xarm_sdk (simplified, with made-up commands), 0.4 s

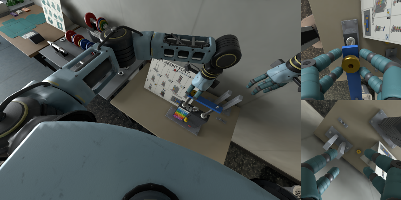R 525 -360 391, 0 0 -100, -51 86 0, 44, tips 18 -30 131, 19 30 131, -19 30 131, -19 -30 131. L 414 -90 371, 0 0 -100, 93 -37 0, 28, tips 19 22 131, 19 -22 131, -19 -22 131, -19 23 132. Base. Camera 114 19 785, 42 16 -90, 34 -94 0
right.set_servo_cartesian([524.8, -360.2, 391.2, -179.9, -0.2, -149.4])
right.set_gripper_position(334)
right.move_thumb(18.5, -29.9, 130.7)
right.move_index(18.6, 30.1, 130.6)
right.move_middle(-18.6, 30.5, 131.3)
right.move_ring(-18.6, -29.6, 131.1)
left.set_servo_cartesian([414.1, -90.4, 371.2, -180.0, -0.1, 68.0])
left.set_gripper_position(216)
left.move_thumb(18.6, 22.1, 131.2)
left.move_index(18.6, -22.5, 131.1)
left.move_middle(-18.6, -21.9, 131.1)
left.move_ring(-18.6, 22.5, 131.5)
base.move(0.0, 0.0, 0.0)

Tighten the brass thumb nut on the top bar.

right.set_servo_cartesian([524.3, -360.5, 391.7, -179.8, -0.1, -149.4])
right.set_gripper_position(337)
right.move_thumb(18.5, -29.8, 130.3)
right.move_middle(-18.6, 30.4, 131.4)
right.move_ring(-18.6, -30.0, 130.5)
left.set_servo_cartesian([412.8, -91.2, 371.5, -180.4, -0.4, 127.6])
left.set_gripper_position(203)
left.move_thumb(18.7, 20.8, 131.0)
left.move_index(18.6, -21.1, 131.7)
left.move_middle(-18.6, -21.6, 131.3)
left.move_ring(-18.6, 22.2, 131.7)
